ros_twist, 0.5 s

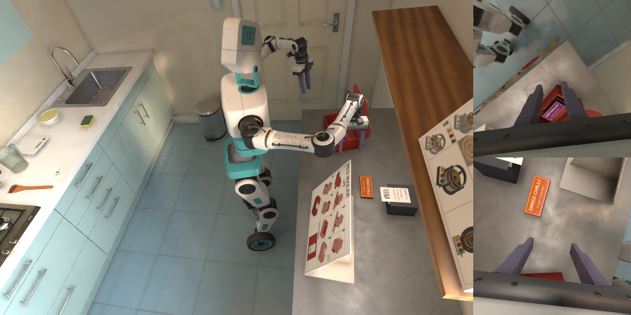R 510 -221 135, -4 -24 -97, -99 15 0, 80. L 386 192 226, 10 -15 -98, 71 70 -3, 40. Base. Camera 66 -1202 1279, -8 67 -73, 98 -7 -17

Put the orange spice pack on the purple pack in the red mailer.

right_twist: {linear: {x: 0.077, y: -0.197, z: -0.051}, angular: {x: -0.05, y: -0.01, z: -0.24}}
right_gripper: {position: 0.080}
left_twist: {linear: {x: 0.000, y: 0.000, z: 0.000}, angular: {x: 0.00, y: 0.00, z: 0.00}}
left_gripper: {position: 0.040}
cmd_vel: {linear: {x: 0.000, y: 0.000}, angular: {z: 0.000}}
